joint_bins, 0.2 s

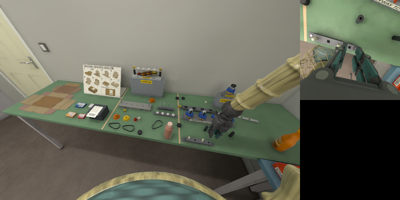R joints 154 27 -19 134 -55 -18 -143, 470 -440 981, 1 -1 -100, -24 -97 1, 26. Torso joints 718. Base. Camera 134 -5 1575, 76 -4 -65, -5 -100 0

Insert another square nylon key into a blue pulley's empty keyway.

116 110 131 140 125 151 144 58 128 128 128 128
